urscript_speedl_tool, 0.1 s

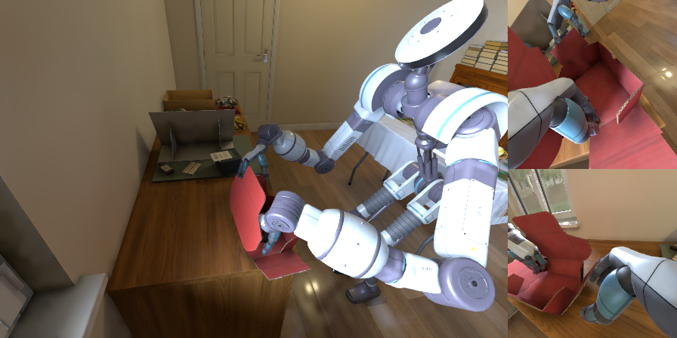R 34 638 846, 20 75 -64, -92 -9 -39, 56, tips 21 20 153, 30 96 155, 6 96 154. L 60 677 528, -9 98 -19, 33 -15 -93, 0, tips 22 -48 152, 31 -65 154, 7 -67 152. Base. Camera 726, 2 56 83, 100 -4 0

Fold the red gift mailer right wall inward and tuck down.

speedl(in_tool([0.056, 0.005, -0.004, 0.08, -0.29, -0.12]), a=5) # right
rq_move(135) # right
set_thumb([0.000, 0.000, 0.000]) # right
set_index([0.000, 0.000, 0.000]) # right
set_middle([0.000, 0.000, 0.000]) # right
speedl(in_tool([0.029, -0.024, 0.018, -0.37, -0.38, -0.15]), a=5) # left
rq_move(255) # left
set_thumb([0.000, 0.000, 0.000]) # left
set_index([0.000, 0.000, 0.000]) # left
set_middle([0.003, -0.018, 0.018]) # left
set_base([0.000, 0.000, 0.00])
